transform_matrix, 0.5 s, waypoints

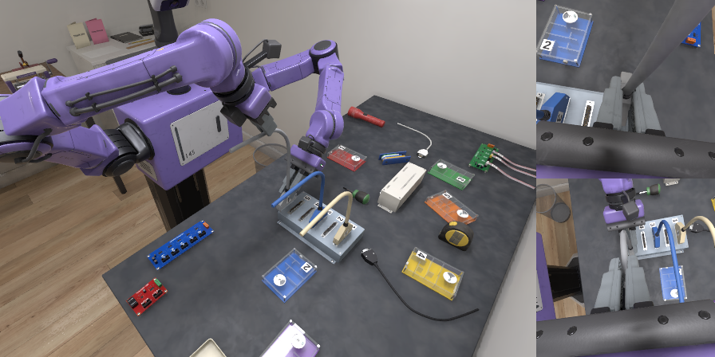R 429 -49 363, 3 55 -83, 100 -6 0, 8. L 435 27 121, -4 -73 -69, -100 5 0, 14. Base. Camera 768 -433 681, -49 56 -67, 76 65 -1
right matrix: 0.049 0.998 0.030 0.429 0.831 -0.057 0.554 -0.049 0.555 -0.002 -0.832 0.363; gripper: 0.008
left matrix: -0.035 -0.999 -0.038 0.435 -0.686 0.052 -0.726 0.027 0.727 0.000 -0.687 0.121; gripper: 0.014
base: 0.000 0.000 0.000

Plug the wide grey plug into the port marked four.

right matrix: 0.053 0.998 0.032 0.479 0.855 -0.062 0.514 -0.021 0.515 0.000 -0.857 0.345; gripper: 0.000
left matrix: -0.045 -0.998 -0.041 0.485 -0.714 0.061 -0.697 0.059 0.699 -0.002 -0.715 0.106; gripper: 0.000
